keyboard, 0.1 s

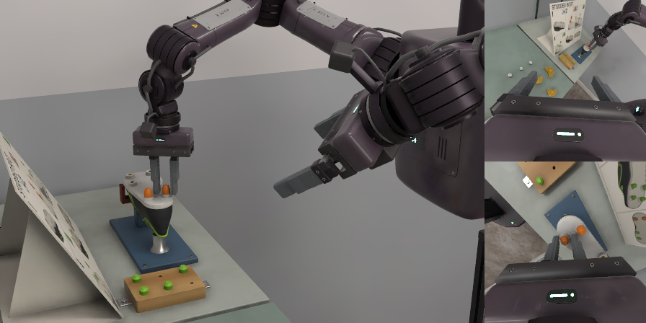R -155 506 1296, 0 100 0, -99 0 11, 24. L 78 279 816, -60 55 59, 47 -36 81, 110. Base. Camera 656, 0 33 94, 100 1 0

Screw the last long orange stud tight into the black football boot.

R> q5
